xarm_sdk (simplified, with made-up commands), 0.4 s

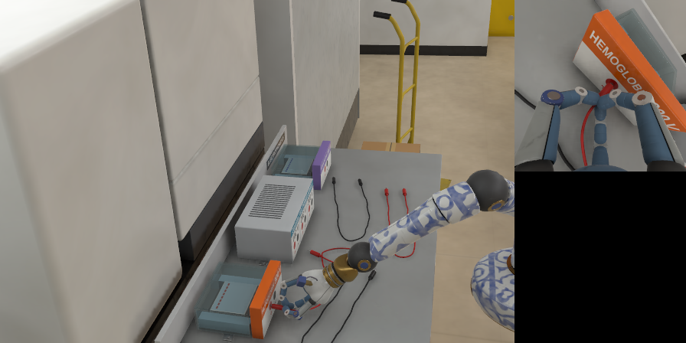R 695 359 45, 78 19 -60, 32 -94 11, 0, tips 0 -10 133, 2 2 128, -9 6 133. Base. Camera 325 1571 1109, 28 -84 -47, -96 -28 -7
arm.set_servo_cartesian([695.0, 359.0, 44.6, 169.3, -52.6, 27.2])
arm.set_gripper_position(0)
arm.move_thumb(0.0, -9.6, 132.7)
arm.move_index(2.4, 2.1, 128.1)
arm.move_middle(-9.4, 5.9, 133.4)
base.move(0.0, 0.0, 0.0)

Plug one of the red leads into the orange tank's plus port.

arm.set_servo_cartesian([704.6, 357.4, 46.8, 168.3, -53.0, 28.5])
arm.set_gripper_position(108)
arm.move_thumb(0.0, 11.6, 113.8)
arm.move_index(-17.5, -9.8, 106.1)
arm.move_middle(18.0, -10.7, 103.2)
